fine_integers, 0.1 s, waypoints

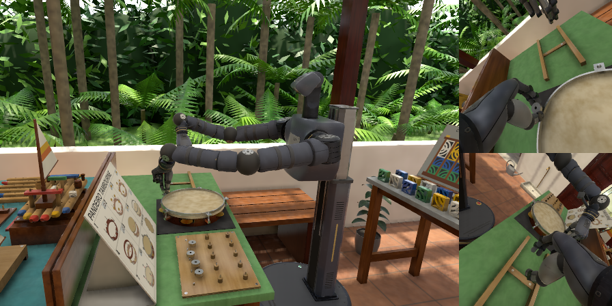R 596 -225 129, 0 0 -100, -20 98 0, 38, tips 15 20 124, 24 73 125, 6 73 125, -10 40 66, -22 39 59. L 699 35 73, 1 0 -100, -32 95 0, 15, tips 15 -31 124, 23 -60 124, 6 -63 124, -10 -43 56, -22 -42 51. Base. Camera 652 1300 581, -17 -95 -26, -99 17 4
59598,-22548,12855,-3211,31249,-44,3828,1522,2014,12429,2364,7343,12525,611,7341,12507,-1026,4004,6634,-2164,3933,5943,69862,3495,7269,-5037,30951,-29,1543,1494,-3133,12377,2312,-6029,12431,584,-6324,12384,-994,-4273,5614,-2195,-4195,5088,0,0,0

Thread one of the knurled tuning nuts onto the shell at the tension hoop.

59644,-22558,12820,-3146,31320,57,3807,1526,1981,12439,2367,7276,12550,614,7371,12533,-1030,4011,6652,-2136,3933,5926,69848,3468,7945,-5190,30957,35,135,1542,-4432,11965,2249,-5569,12363,578,-5595,12152,-1005,-4296,5609,-2160,-4196,5077,1,0,-9
